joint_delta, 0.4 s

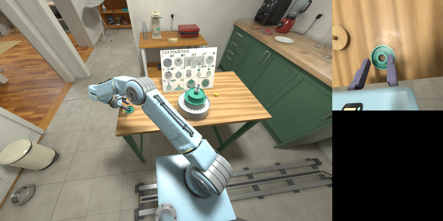R joints -36 61 26 62 -80 115 -62, 506 382 907, 0 -58 -82, -100 0 0, 40. Torso joints 512. Base. Camera 14 175 1491, 60 -7 -80, -12 -99 0

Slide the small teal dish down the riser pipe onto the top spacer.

R508513506512507469528500
